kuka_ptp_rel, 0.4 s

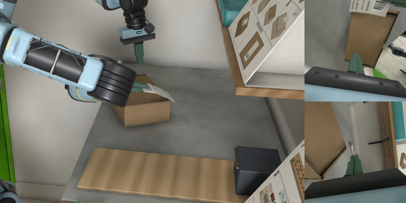R joints 93 28 -112 119 -14 -99 20, 517 -107 135, 98 -7 -21, 21 -1 98, 0. L joints 114 16 -98 82 87 -80 -25, 559 48 165, 13 -1 -99, -99 2 -13, 0. Torso joints 452. Base. Camera 78 -1292 694, 33 84 -43, 94 -35 4

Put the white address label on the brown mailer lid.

R: PTP_REL {A1 -2.30, A2 -11.91, A3 1.21, A4 -5.40, A5 0.70, A6 -2.23, A7 -2.10}
R: GRIP(3.5)
L: PTP_REL {A1 -0.18, A2 -0.06, A3 -0.08, A4 -0.10, A5 -0.04, A6 0.10, A7 -0.03}
L: GRIP(0.3)
SET_torso({t1 0.8})
